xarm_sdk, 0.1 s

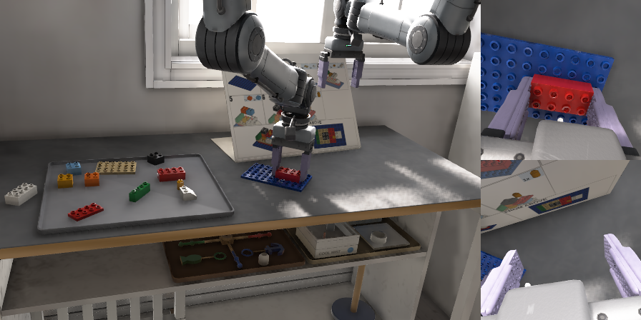R 485 -246 209, 0 0 -100, 0 -100 0, 94. L 314 -45 24, 0 0 -100, -66 -75 0, 62. Base. Camera -666 417 486, 88 -30 -38, -30 -95 6
right.set_servo_cartesian([485.5, -246.2, 209.4, 180.0, 0.0, 0.0])
right.set_gripper_position(850)
left.set_servo_cartesian([314.3, -45.1, 24.0, -180.0, -0.2, -41.0])
left.set_gripper_position(564)
base.move(0.0, 0.0, 0.0)

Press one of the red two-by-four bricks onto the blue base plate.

right.set_servo_cartesian([485.6, -246.2, 209.5, 180.0, 0.0, 0.0])
left.set_servo_cartesian([314.0, -44.8, 23.9, -180.0, 0.1, -40.9])
left.set_gripper_position(699)
base.move(-0.1, 0.2, 0.0)
